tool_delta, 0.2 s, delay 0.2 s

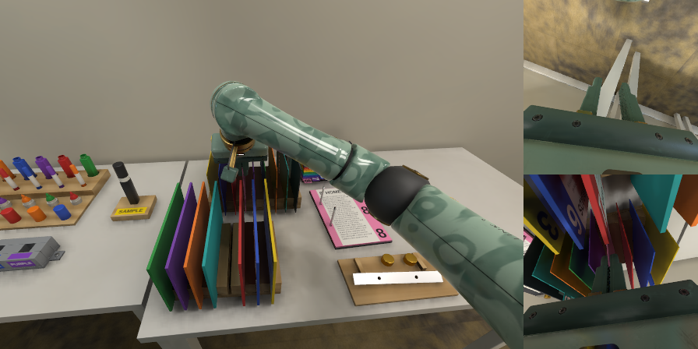R -47 330 451, -2 91 42, -100 1 -8, 2. L -189 674 83, 18 96 24, -97 21 -13, 28. Base. Head -12 37. Camera 1336, 0 61 80, 100 0 0

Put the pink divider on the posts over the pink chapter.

R473495438494500503498 L500500500 B500500500
